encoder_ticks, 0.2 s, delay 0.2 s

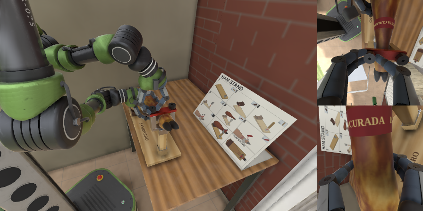R joints -43 -21 89 -96 -71 -87, 408 -204 192, 57 -52 -64, -71 9 -70, 78, tips 0 -43 145, 12 50 147, -12 55 146. L joints -71 21 85 -23 -75 -144, 301 -299 306, -1 2 -100, 82 -57 -2, 17, tips 0 18 144, 12 -15 146, -12 -16 146. Torso joints 825. Base. Camera -18 -585 646, 62 50 -61, 63 -78 0
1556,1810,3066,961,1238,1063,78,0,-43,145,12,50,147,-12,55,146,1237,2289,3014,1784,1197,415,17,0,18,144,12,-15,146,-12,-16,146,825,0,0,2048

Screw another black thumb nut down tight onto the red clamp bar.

1553,1805,3081,972,1235,1050,64,0,-14,139,12,19,143,-12,21,143,1240,2279,3029,1805,1221,376,19,0,20,144,12,-17,146,-12,-18,146,826,0,0,2048
